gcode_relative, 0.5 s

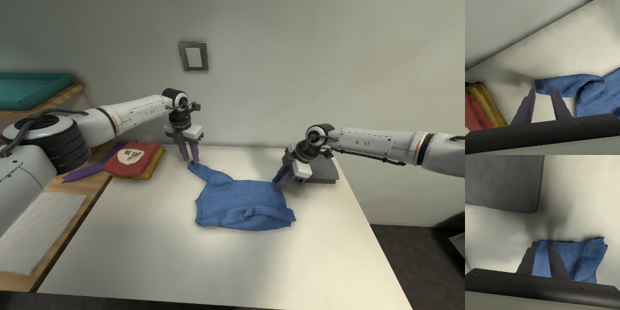R 539 -148 17, 0 30 -95, -100 0 0, 29. L 617 195 59, 0 -2 -100, -32 -95 2, 37. Base. Head 3 46. Camera 150 4 570, 70 3 -72, 5 -100 0

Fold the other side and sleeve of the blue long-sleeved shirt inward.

T2 G91 G1 X5.0 Y9.2 Z-8.6 A0.6 B0.1 C-3.3 S36.6
